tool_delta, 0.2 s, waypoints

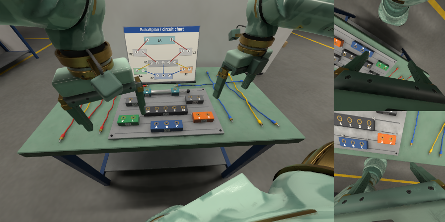R 209 238 314, 0 100 0, 92 0 40, 110. L -117 214 180, 0 100 0, -92 0 -40, 110. Base. Head -23 47. Camera 497, 0 74 68, 100 0 0

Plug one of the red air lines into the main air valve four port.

R500499500 L500501500 B516525437
